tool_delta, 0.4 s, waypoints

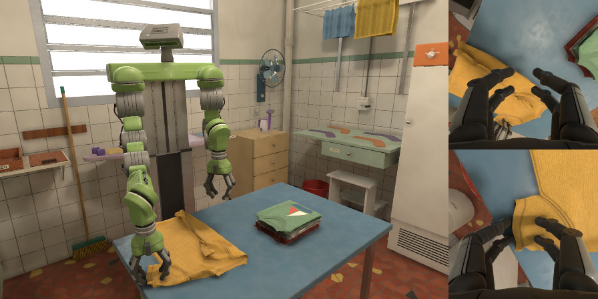R -234 584 717, 3 100 1, 95 -3 31, 39, tips 18 -27 146, 18 27 146, -18 27 147, -18 -28 146. L -29 453 1007, 0 100 0, 95 0 -31, 30, tips 18 23 146, 18 -23 146, -18 -23 146, -18 23 146. Base. Camera 599, -1 26 97, 100 2 0

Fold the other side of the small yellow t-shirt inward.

R500506501500500500489t500506500i500494500m500492500r500505500 L499500501500500500501t500501500i500500500m500500500r500500500 B500500500
